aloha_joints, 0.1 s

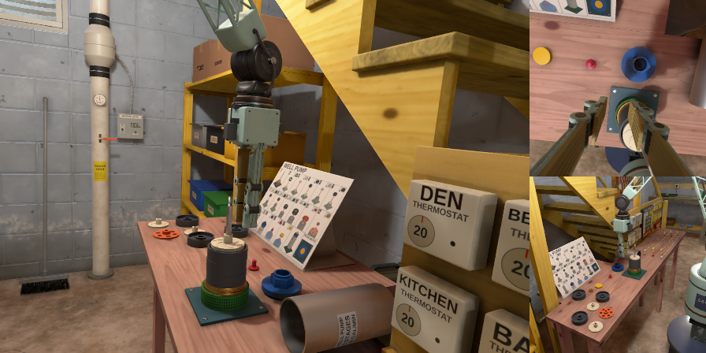R joints 70 19 119 0 42 20, 230 -564 180, -1 1 -100, -100 0 1, 39. Torso joints 14. Camera -472 -287 386, 90 -41 -15, -40 -91 7
[1.228, 0.338, 2.080, -0.006, 0.736, 0.349, 0.22, 0.014]

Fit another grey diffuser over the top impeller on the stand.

[1.138, 0.369, 2.063, -0.003, 0.707, 0.435, 0.22, 0.014]
